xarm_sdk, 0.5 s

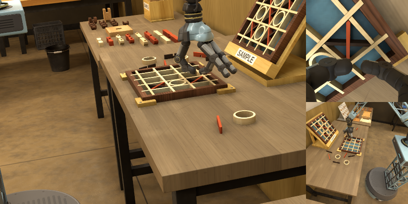R 701 -314 57, -1 -6 -100, 65 -76 4, 12, tips 0 -20 158, 30 118 163, 0 16 160, -30 120 161. Camera 142 -1736 508, 25 91 -34, 95 -30 -9
arm.set_servo_cartesian([700.9, -313.7, 57.0, 177.5, 2.8, 40.3])
arm.set_gripper_position(69)
arm.move_thumb(0.0, -19.5, 157.7)
arm.move_index(30.3, 118.0, 162.8)
arm.move_middle(0.0, 16.1, 159.9)
arm.move_ring(-30.3, 119.6, 161.0)

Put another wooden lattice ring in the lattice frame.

arm.set_servo_cartesian([709.3, -461.0, 73.2, 176.8, 1.6, 40.3])
arm.set_gripper_position(77)
arm.move_thumb(0.0, -19.7, 157.4)
arm.move_index(30.3, 124.5, 156.8)
arm.move_middle(0.0, 16.9, 159.9)
arm.move_ring(-30.3, 124.6, 156.9)
